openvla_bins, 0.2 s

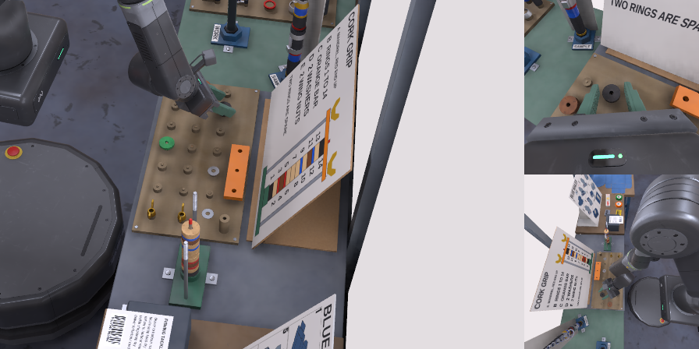R -82 -152 1836, 59 21 78, 44 73 -52, 42. Base. Camera 1402, 7 -61 -79

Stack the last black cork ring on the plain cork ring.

127 131 132 128 128 128 97 128 128 128
